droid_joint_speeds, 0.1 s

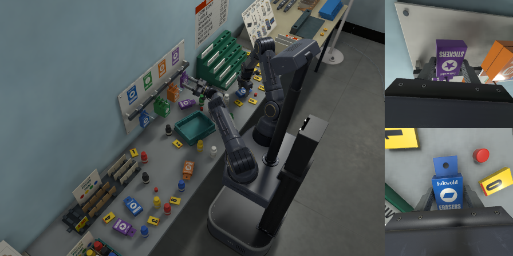R joints 21 38 -27 101 3 31 72, 375 -474 15, 0 0 -100, -90 43 0, 64. L joints -39 99 11 43 37 -85 130, 656 -196 184, 95 21 24, -20 98 -4, 55. Torso joints 512. Base. Camera -203 1014 1533, 35 -53 -77, -83 -56 0

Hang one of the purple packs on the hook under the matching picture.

[0.01, 0.01, 0.00, -0.01, 0.00, 0.01, -0.01, 0.55, -0.01, 0.01, 0.01, -0.03, 0.01, 0.02, -0.03, 0.41, 0.000, 0.000, 0.000, 0.00]
